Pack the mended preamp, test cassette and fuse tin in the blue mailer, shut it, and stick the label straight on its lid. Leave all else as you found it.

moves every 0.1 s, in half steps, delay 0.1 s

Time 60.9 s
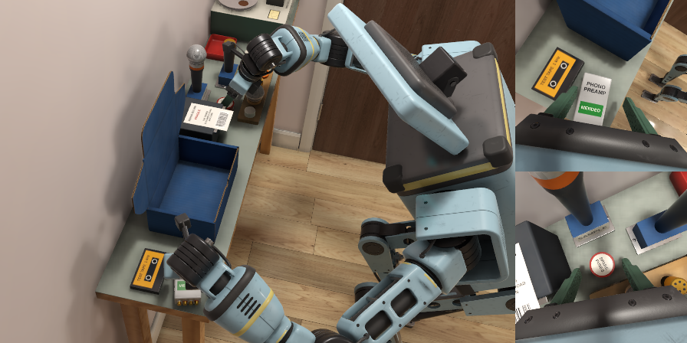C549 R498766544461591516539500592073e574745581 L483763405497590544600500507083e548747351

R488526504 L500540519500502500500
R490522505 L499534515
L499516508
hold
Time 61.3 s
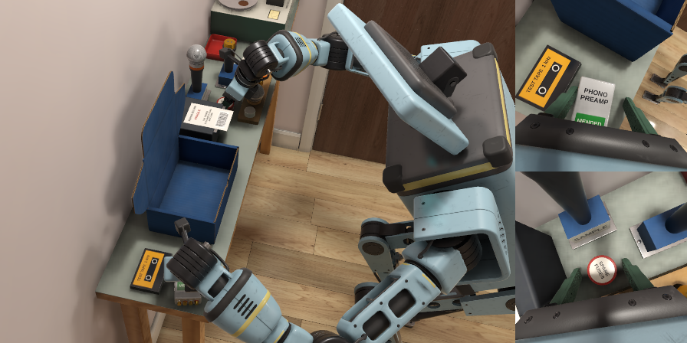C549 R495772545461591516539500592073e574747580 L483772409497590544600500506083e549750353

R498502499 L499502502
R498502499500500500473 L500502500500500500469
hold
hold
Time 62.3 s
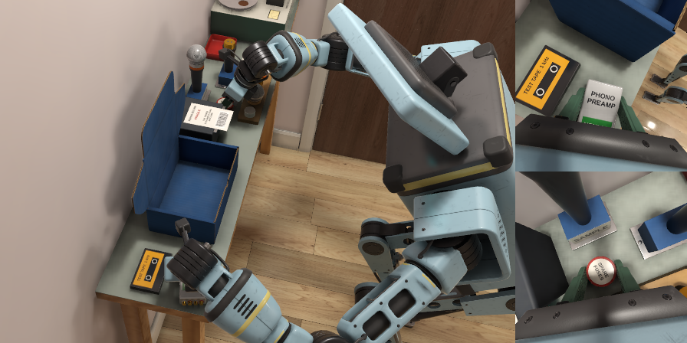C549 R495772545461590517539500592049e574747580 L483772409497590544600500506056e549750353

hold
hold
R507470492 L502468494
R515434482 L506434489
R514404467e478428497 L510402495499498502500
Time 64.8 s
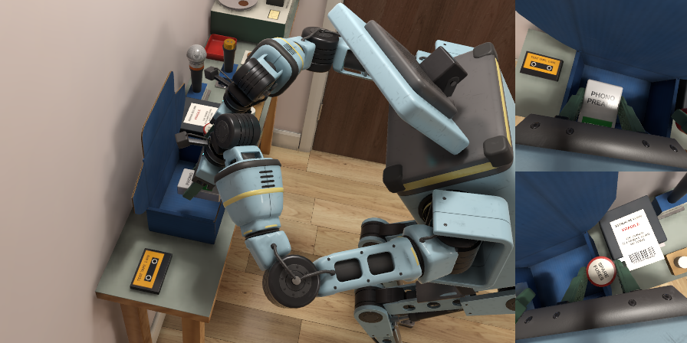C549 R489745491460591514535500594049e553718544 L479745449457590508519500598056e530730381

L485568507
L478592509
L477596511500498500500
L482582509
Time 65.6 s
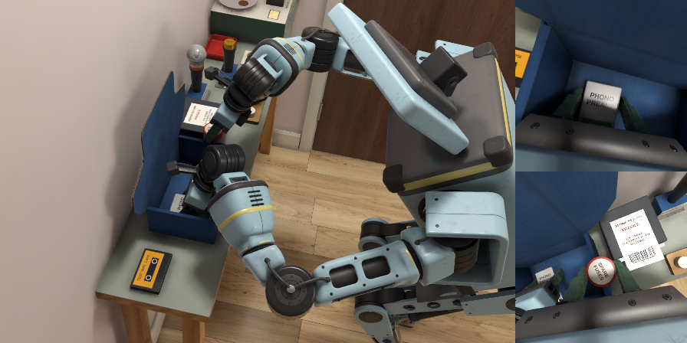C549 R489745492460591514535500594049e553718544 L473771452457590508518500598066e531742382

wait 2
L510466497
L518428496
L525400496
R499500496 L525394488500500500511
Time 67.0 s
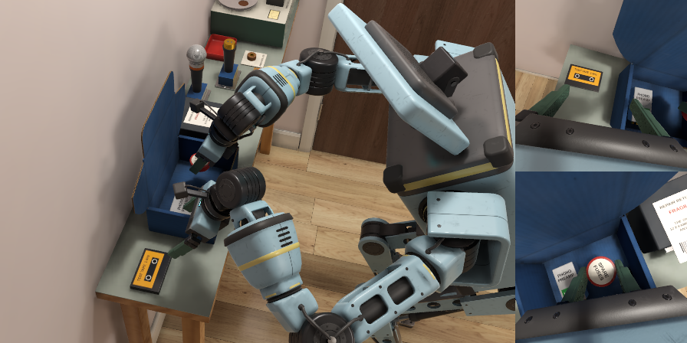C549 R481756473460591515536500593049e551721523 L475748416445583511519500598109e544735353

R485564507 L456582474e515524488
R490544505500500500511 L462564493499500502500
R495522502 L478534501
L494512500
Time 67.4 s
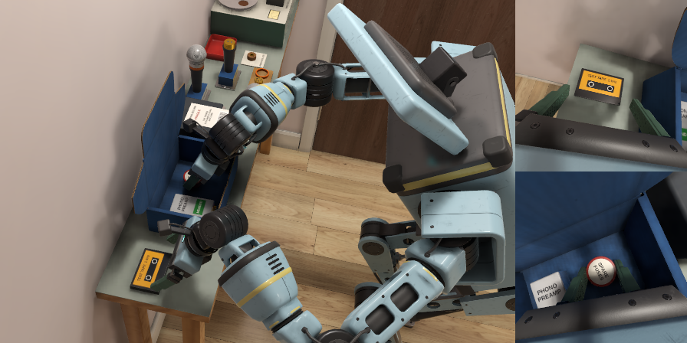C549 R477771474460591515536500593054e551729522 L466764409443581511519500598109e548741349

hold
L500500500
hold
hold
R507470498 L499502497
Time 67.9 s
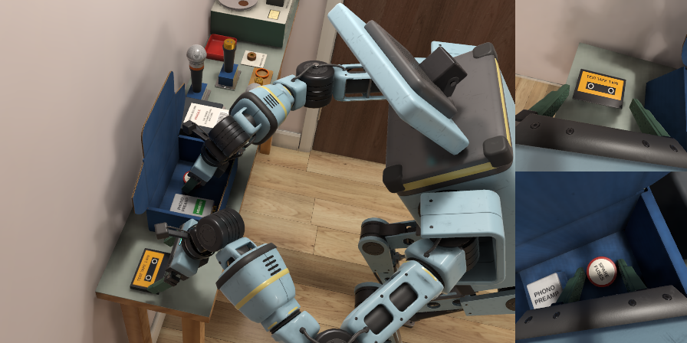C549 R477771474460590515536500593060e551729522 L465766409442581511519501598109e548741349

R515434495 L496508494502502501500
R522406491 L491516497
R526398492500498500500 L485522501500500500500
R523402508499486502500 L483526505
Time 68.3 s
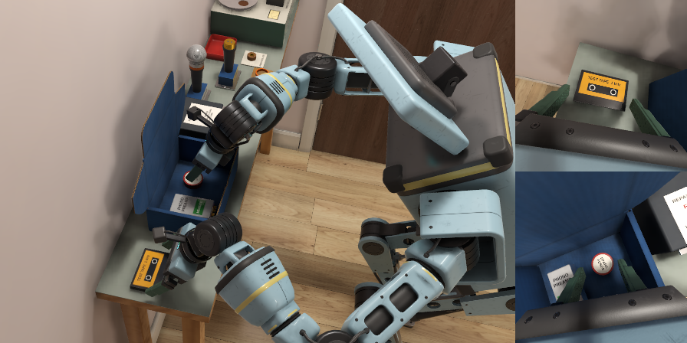C549 R481756473460590515535500593060e551723522 L464768409442581512520500598109e549742349

R517418525499474504496 L483524505500500500487
R511452542498462506500
R506482551499452508494 L497504501
R502498554499450508500
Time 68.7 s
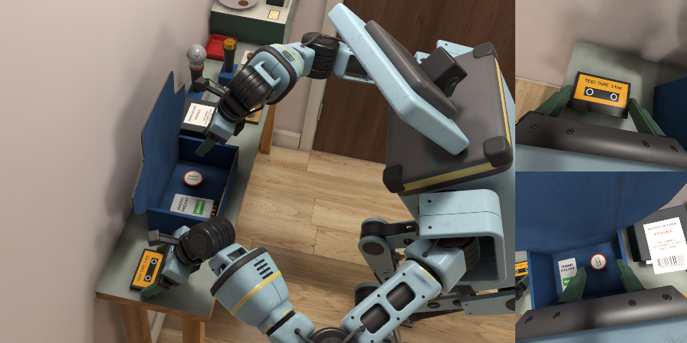C549 R484742479454589504513502599053e552715534 L461772409442581512520500598099e547744351

R502498554497450508500
R504498554497448508500
R504498554499450508495
R504498554499450508500
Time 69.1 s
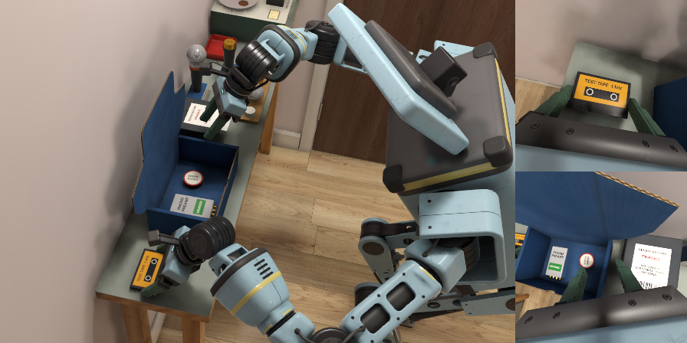C549 R485741491450585484475503597048e556720554 L461772409442581512520500598099e548744351

R502496556499450508500
R488498557499450508500
R473498558499450508500
R460500554500458506500
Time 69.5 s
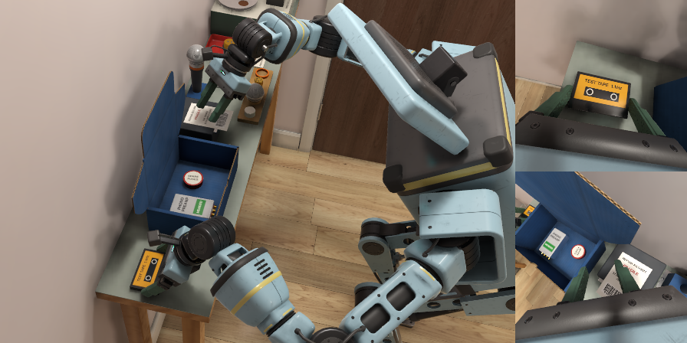C549 R484740503455582465440501580048e562725568 L461772409442581512520500598099e548744351

R456500542501468504500
R471502522499482502500
hold
hold
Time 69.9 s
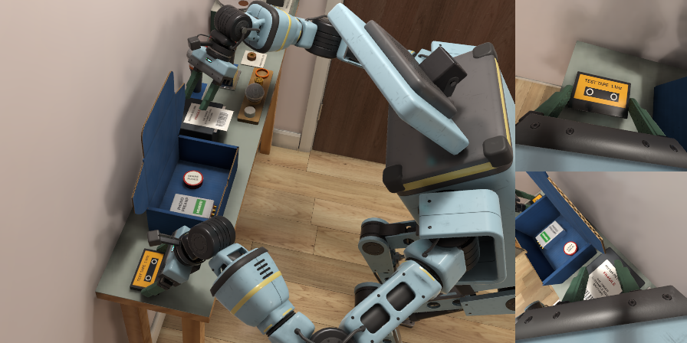C549 R477740511460581456426500567048e562726567 L461772409442581512520500598099e548744351

hold
L504472499
L510442497
L511412498
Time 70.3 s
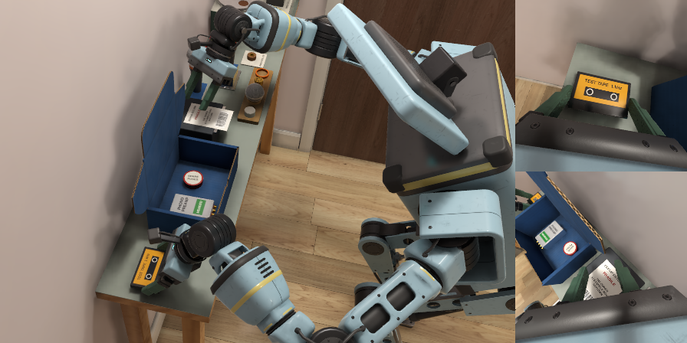C549 R477740510460581456426500567048e562726567 L462768409442581512520500598099e547743351

L516402503
R499500502 L523408525
L530424548500498500500
L536454574
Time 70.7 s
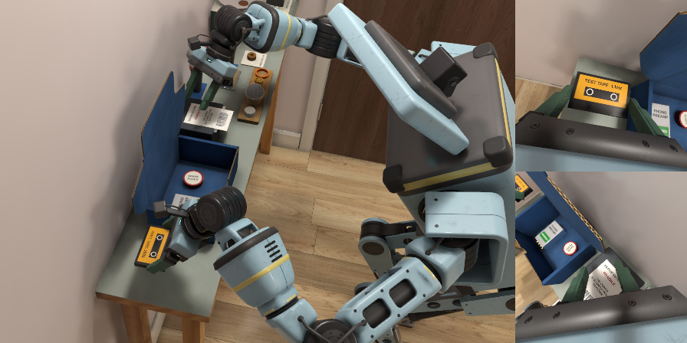C549 R477740511460581456426500567048e562726567 L466748412442581512520500598099e545736352

L540484590500496500500e466486548
L542500597
L542502597500498500500
L542502597500498500500
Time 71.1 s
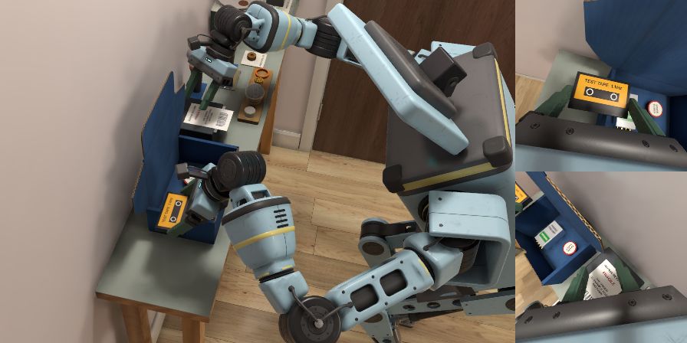C549 R477740511460581456426500567048e562726567 L475745432442581510518500598099e538733362

L539502594500498500500
L534502580501498498500
L526500560500498500500
L514500532
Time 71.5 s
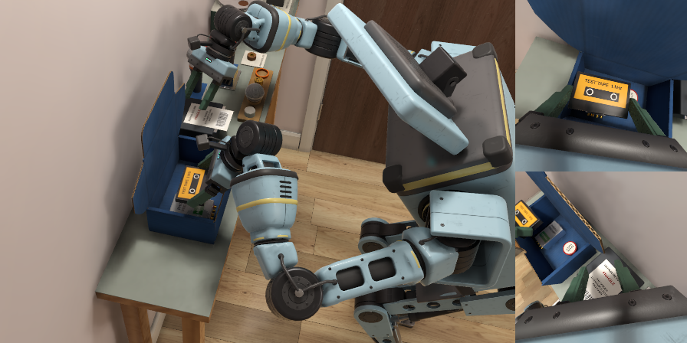C549 R477740511460581456426500567048e562726567 L483745450442581509516500599099e532734376

hold
hold
hold
L495526502
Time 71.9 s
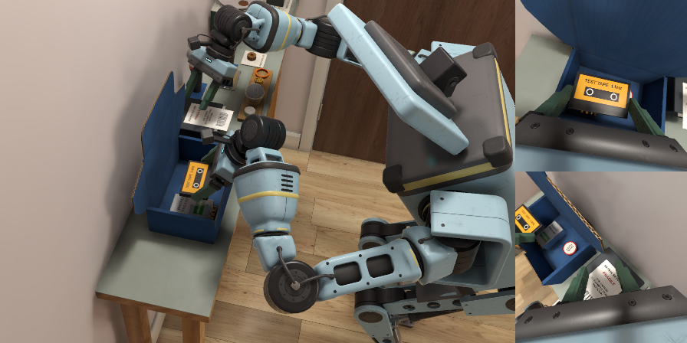C549 R477740511460581456426500567048e562726567 L484745453442581509515500599099e530733380

L491552507
L488570509500502500500
L487570508
L488560504500502500500
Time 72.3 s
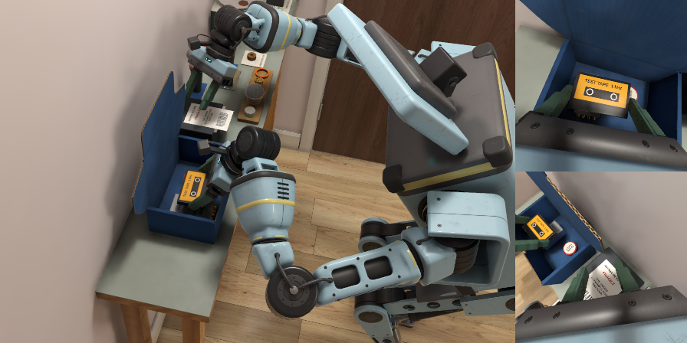C549 R477740511460581456426500567048e562726568 L482756455442581509516500599099e531738380

L490542503500502500511
L495520502
hold
hold
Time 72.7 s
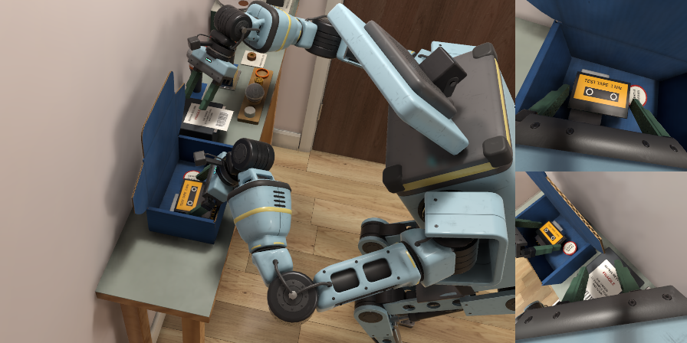C549 R477740511460581456426500567048e562726568 L480764455442581510517500599110e532743379

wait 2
L507470498
L514438496
L519410494
L517402489500506500485
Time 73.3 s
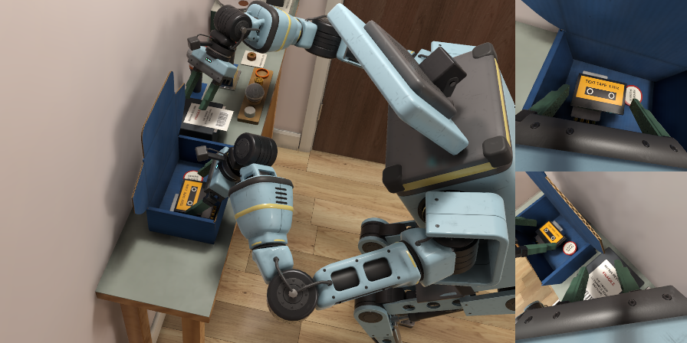C549 R477740511460581456426500567048e562726568 L482757455442581510517500599110e532740379

L500422468500524500500
L482450447500540500473
R499500497 L471472437500546500500
L469482436500550500486
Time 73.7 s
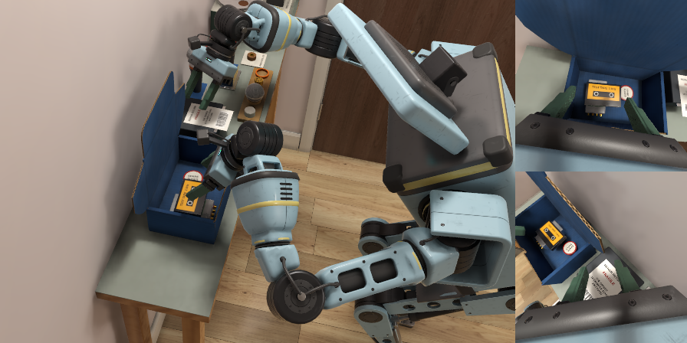C549 R477740511460581456426500567048e562726568 L482741448444581519533500594082e533733373

L471486439500550500500
L471486437500550500486
L471486437500550500500
L469486436499550502492
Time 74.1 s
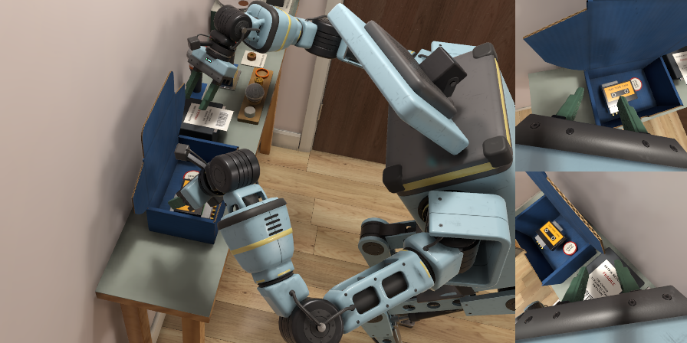C549 R477740511460581456426500567048e562726567 L476737435455581539565500576054e539733360

L458488443499550502500
L446490449498548499500
L440496464498540499500
L443500480499528502500
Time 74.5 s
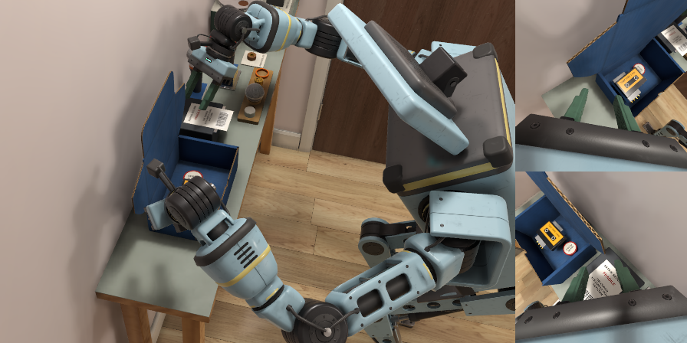C549 R477740511460581456426500567048e562726567 L466734422472581552588500547046e539730361

L465502492499514502500
hold
hold
hold
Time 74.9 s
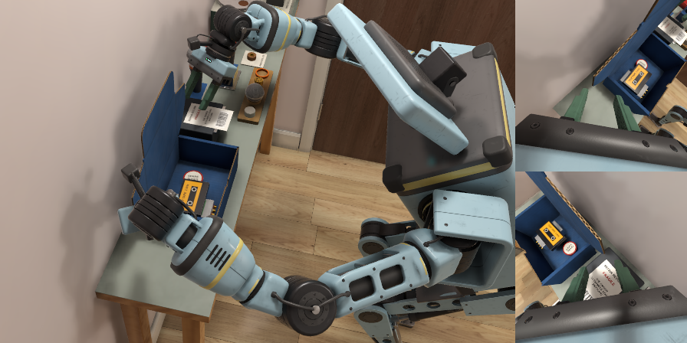C549 R477740511460581456426500567048e562726567 L458734419479580556594500534046e535726368

hold
hold
R489498488 L492500512
R479498474 L483498524498500499500
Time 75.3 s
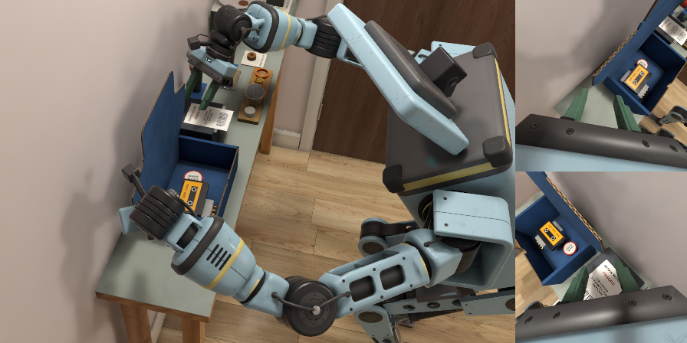C549 R476740510460581456426500567048e562726567 L458734419479580555594501535046e535727368

R473498467 L479498531
R475496468500500500460 L481498529500500500460
R495496473500500500460 L502500520500500500460
R517498481500500500460 L521500505500500500460
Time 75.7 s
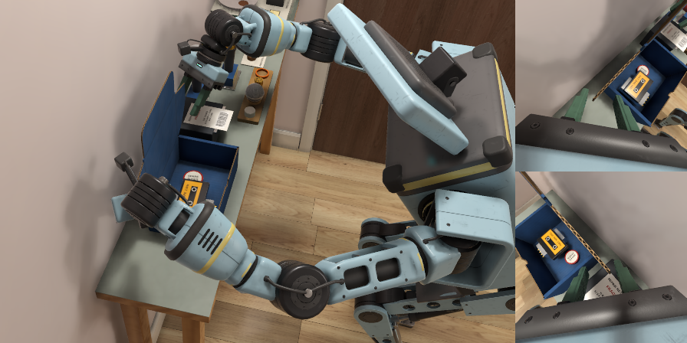C549 R472739504461581456426500567040e558724560 L455734426479581555594500535038e532724374

R528500486500500500468 L529498502500500500469
R525500483500504500500 L530498506500498500500
R519502488500522500500 L524500504500478500500
R517500487500540500500 L522500503502460501500
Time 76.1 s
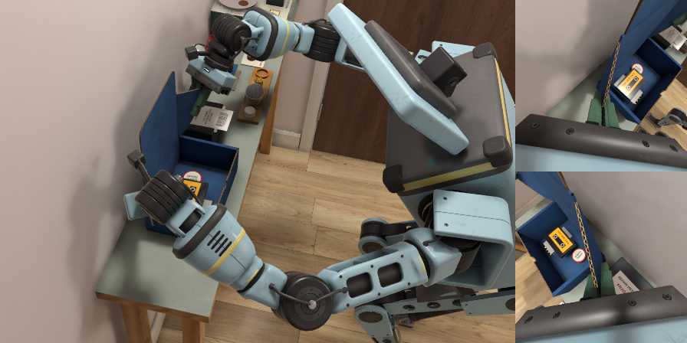C549 R476739500459581457428500569002e559725561 L461734427478581554593501537002e533727370

R517500481499550502500 L525498509502448501500
R516500478499556502500 L523498512500442500500
R515500476500560500500 L522498516500440500500
R511500474500560500500 L521500518502440501500
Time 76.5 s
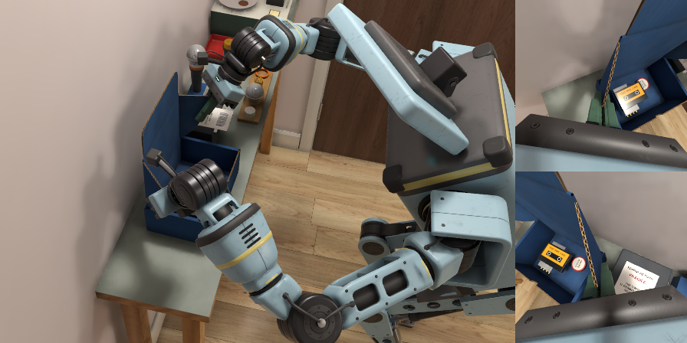C549 R480740496445580476460500591002e559724563 L466734430458580542571501570002e537730362

R507500473500560500500 L518500521502440501500
R505500472499560502500 L515498522502440501500
R503500473497558501500 L513498524502442501500
R500502475497554501500 L511500523502444501500
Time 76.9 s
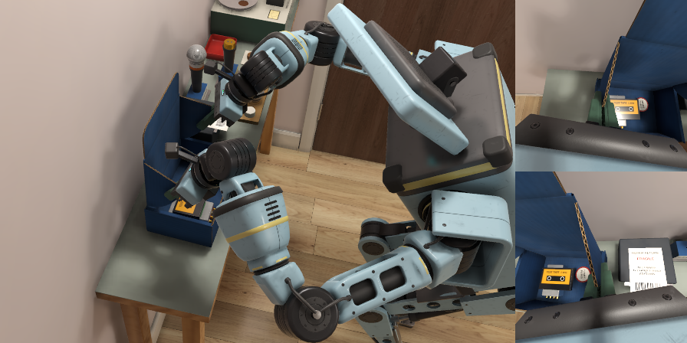C549 R482740490439579503504500600002e555720552 L470734434443580520533500594002e536729365

R497502478500548500500 L507500522502452501500
R498502482499540502500 L505500517501460503500e485486537
R504508489502522513500 L510506508504478514500
R510514495506506525500 L515512499505494527500
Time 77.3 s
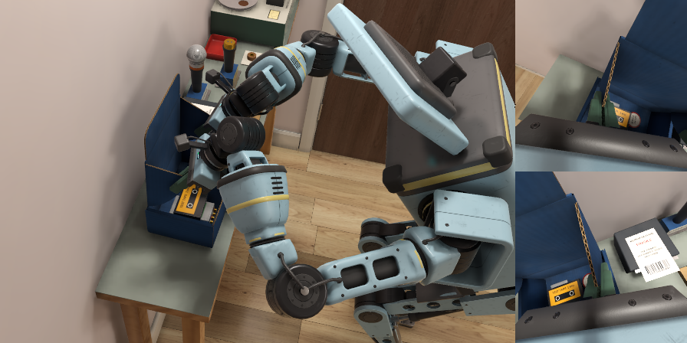C549 R481740485442578522537501593002e552717537 L471734438438578501501499600002e532727374

R515518499508496532500 L519518494505504534500
R516520501511490536500 L518520490504510537510
R516522503512486534500e508502539 L517524489502514537500
R514522503510486531500e510492539 L515522488501514534532
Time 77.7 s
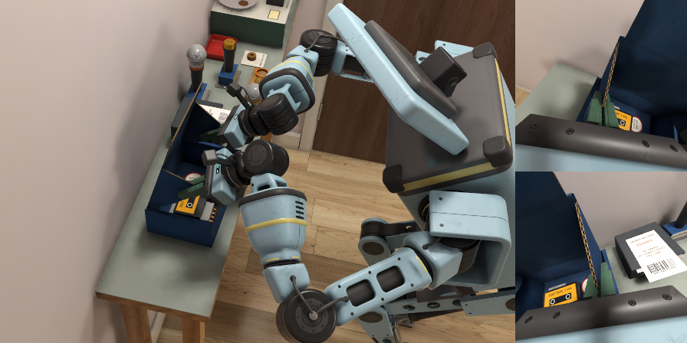C549 R484744485423559524532503595002e553721543 L475739437420560508506495600002e536734365

R509518503510488527500e507496528 L512518491498510529500
R506516502508490520500e505496517 L506516494498508523500
R504508501e502492505 L503508497
hold
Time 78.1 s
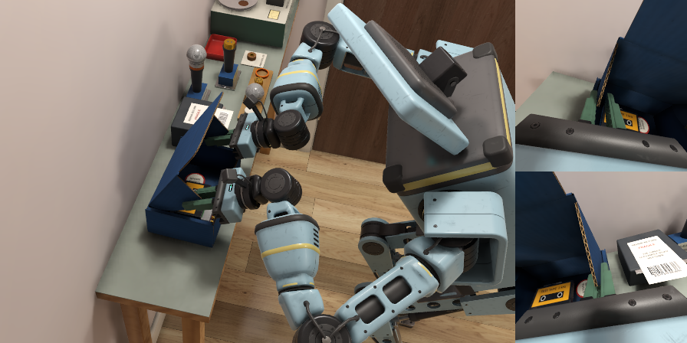C549 R486747486412542521523501597002e554719549 L478742435411543515515497599023e544740355

R500502500498500499500
hold
hold
hold
L511470498
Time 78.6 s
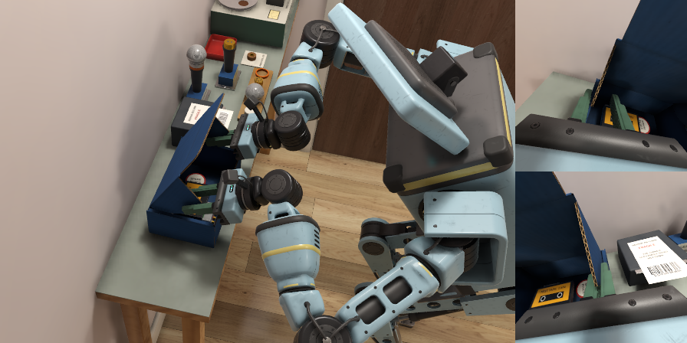C549 R486747486412542521523500597002e554718549 L478742435411543515515497599034e544740355

L523436495500502500495
L534410501498508499500
L538398507497516497482e494444500
L540396520494528492500e494442498
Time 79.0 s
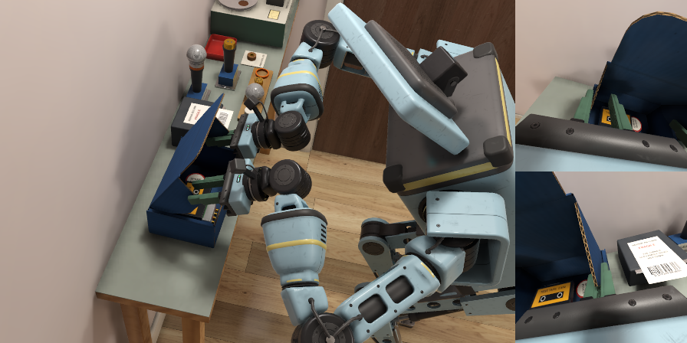C549 R486747486412542521523500597002e554718549 L482730435411543517518497598029e543735354

L538400530493540489491e497442503
L535406540491548488500
L527412545491550488495
L501428558493544489500
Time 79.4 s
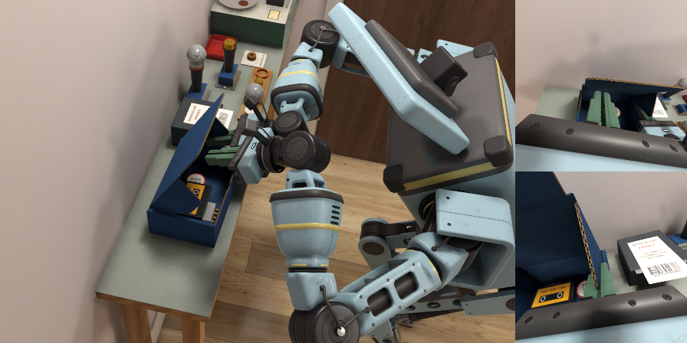C549 R486747486412542521523500597002e554718549 L491708441422550538544501590004e542722355

L473444565494538492500
L455464567494532492500
L449484561496524494500
L460520541499514497500
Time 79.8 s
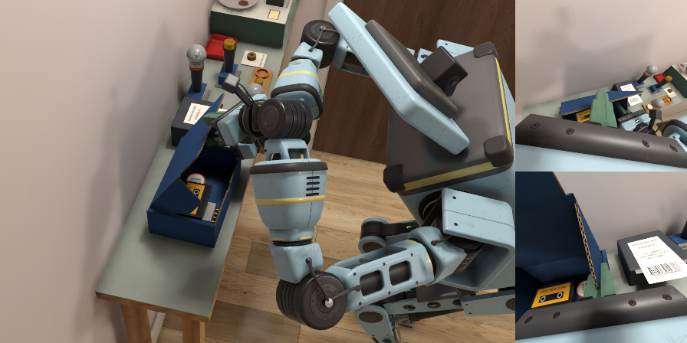C549 R486747486412542521523500597002e554718549 L487695454440558556568500573000e535715367

L481550519
L513554500
L540546495
L549544494
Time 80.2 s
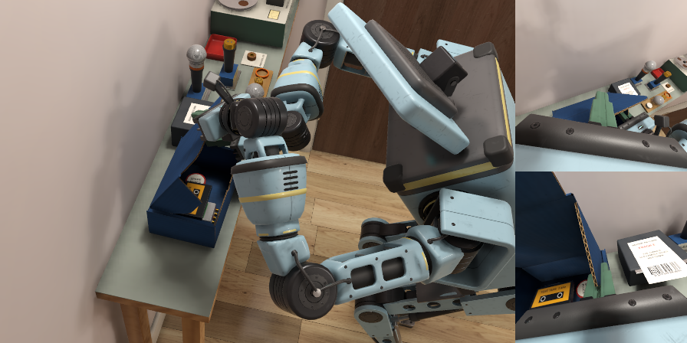C549 R486747486412542521523500597002e554718549 L483703459445559559573500569000e534719370

L542554494
L525566496
L509574499
L490578503e510532484
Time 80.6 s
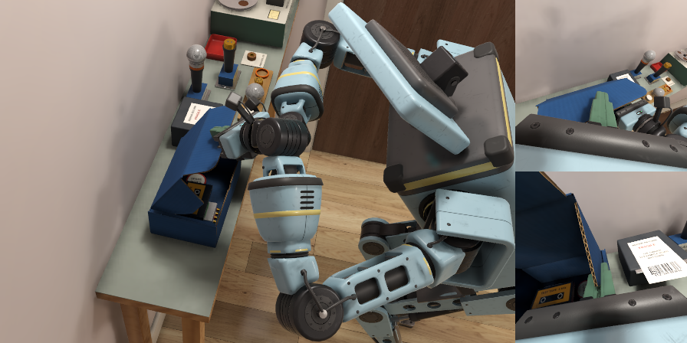C549 R486747486411541521523500597002e554718549 L492713458444558559573500569000e537725363

L475572506
L464560506
L462544506496500499500
L494510500
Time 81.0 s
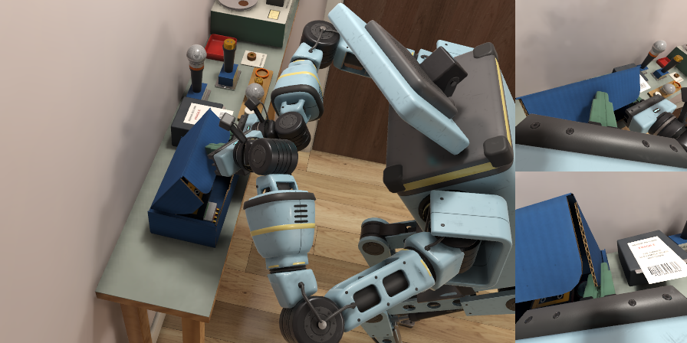C549 R486747486411541521523500597002e554719549 L488726459444557560573500568000e538732361

L526478492498498495510
L527442488496492492508
L509422486493484489522
L473434493490472482500
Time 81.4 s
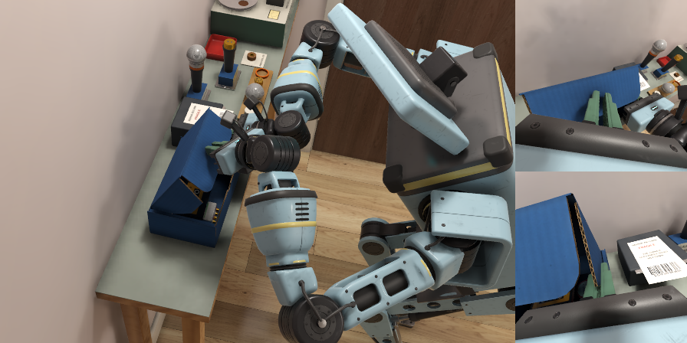C549 R486747486412542521523500597002e554718549 L491721457444560557571499570010e537729362

L437460497487462476532
L415482502486458474500
L407496506484458473531
L406520509486460474500
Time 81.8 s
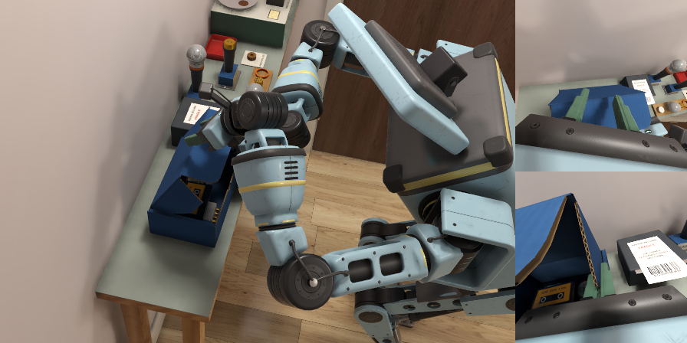C549 R486747486412542521523500597002e554718549 L479711457443573537551496586045e532716377

L408540510486464478528
L419568508489472483500
L434590507491480488507
L454594503494486494500
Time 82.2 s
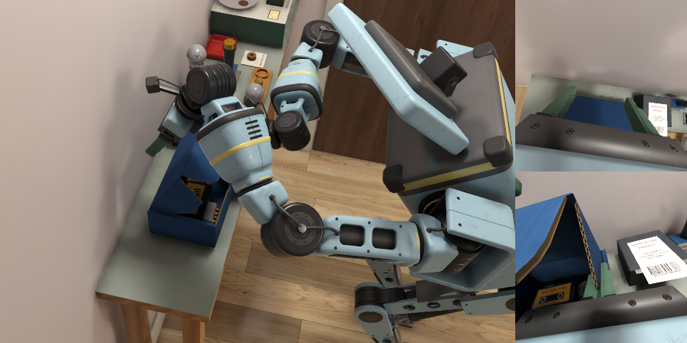C549 R486747486412542521523500597002e554718549 L459722459451586514525499597089e528711399

L476578502
L489548500500498500500
L496522499
hold
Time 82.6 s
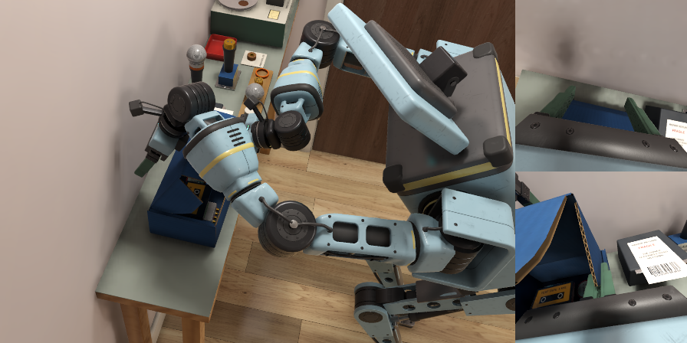C549 R486747486412542521523500597002e554718549 L454735459453588510521500598089e527716400

hold
R500502500497500501514
hold
hold
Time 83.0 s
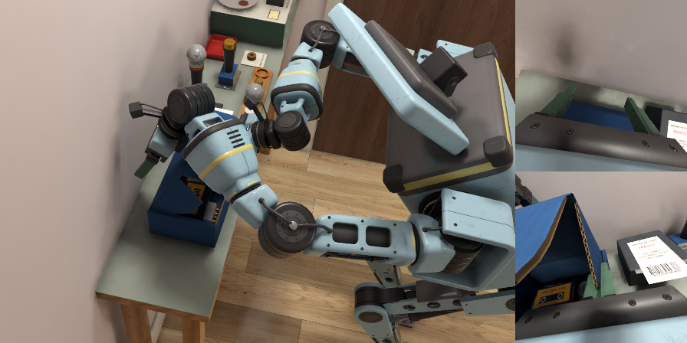C549 R486747486412542521523500597006e554718549 L454736459453587510521500598089e527716400

L500500500
R501498498500500500506
R521490495e502480501
R551478488500500500494e504456499
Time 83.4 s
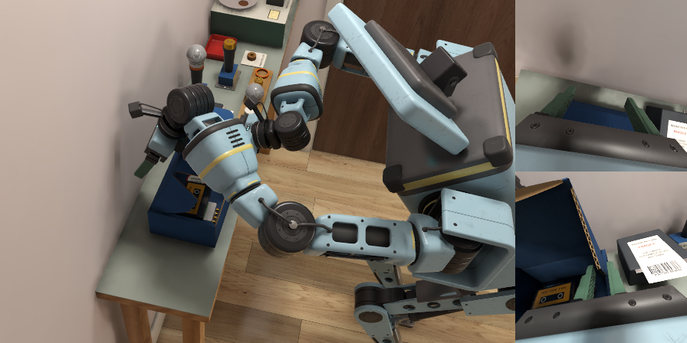C549 R486748486412542521523501597022e554719549 L454736459453588510521500598089e527716400

R576464478499490496500e508456507 L509514499
R590456468501476492485e512462519 L520536496
R588454461502462488500e517466531 L516556497
R580456458503454486495e519466536 L503570499
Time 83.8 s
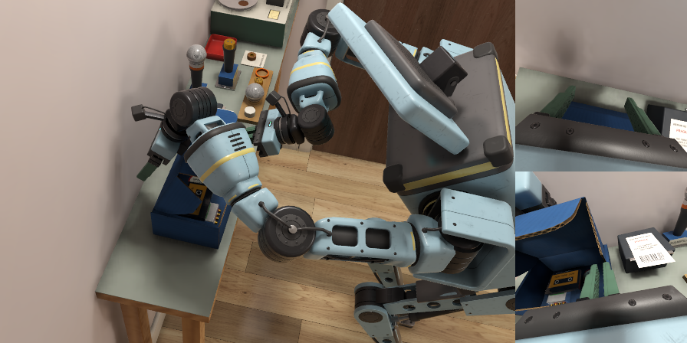C549 R501740482411544513515501599003e556710551 L456739459453588510521500598089e527719398

R559460457503450484500 L496566501
R535468453503448484500 L498556499
R517474457503454486500 L501534498
R506484464502464488500
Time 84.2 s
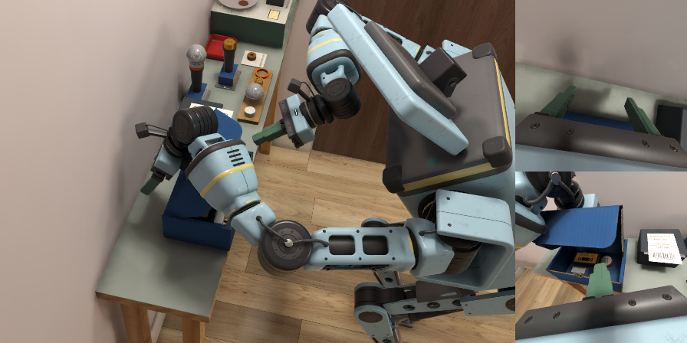C549 R515732472418554483479499598000e560705559 L456750459453588510521500598089e527726396

R497492478501476492500
L497524497
R494500498 L496522499
R496502501
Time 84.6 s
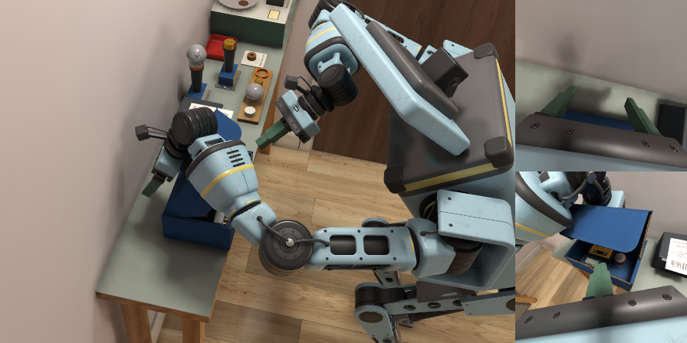C549 R516729467425559469461500592000e561705561 L457751459455589509520500598089e527726396

hold
hold
R495502502
R492504504
R490504505
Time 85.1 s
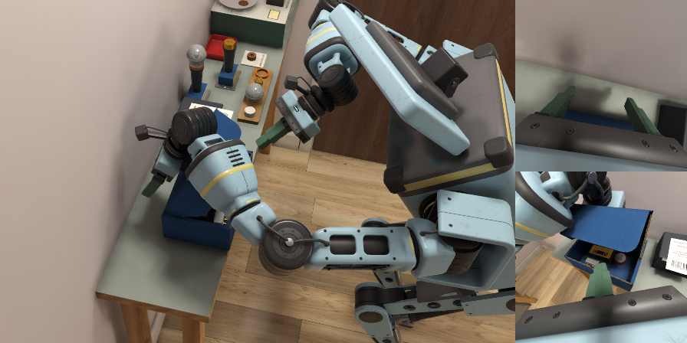C549 R516729467425559469461500592000e561705561 L457751458455589509520500598089e527726396

hold
hold
R498506499
R502524482
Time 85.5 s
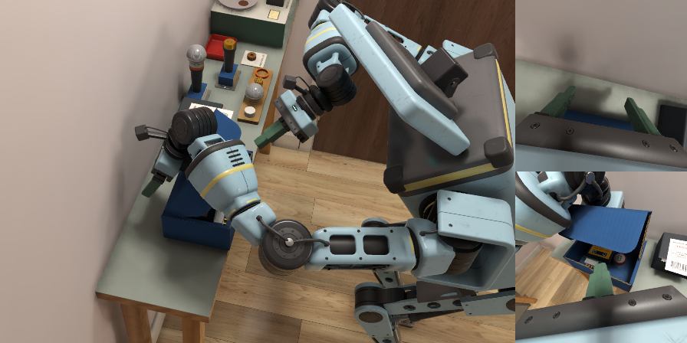C549 R515730467425559469461500592000e561706561 L457751459455589509520500598089e527726396

R505546461e482512466
R509564444e474522446
R510576434e471534439
R505588436e473544438
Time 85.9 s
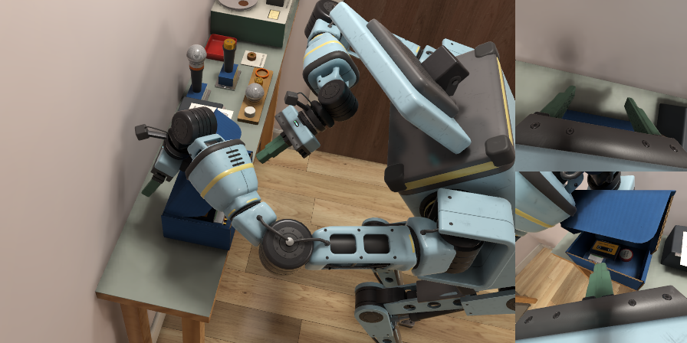C549 R517738460425559469461500592000e558708554 L457751459455589510522500598089e527725396

R494590449e480548448
R477592475e488552473
R461584495e495552496
R456556506e500536506
